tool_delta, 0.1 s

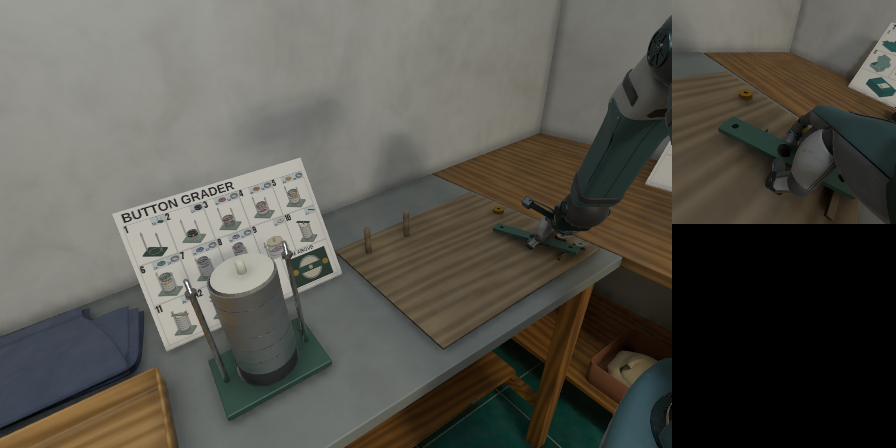R 427 574 780, -33 90 29, 67 0 75, 14, tips 17 26 107, 18 66 108, 6 43 66. Base. Camera 586, -6 51 86, 99 11 0

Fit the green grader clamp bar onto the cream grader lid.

R500499501500500500486t500503498i501495498m500501499 B500500500
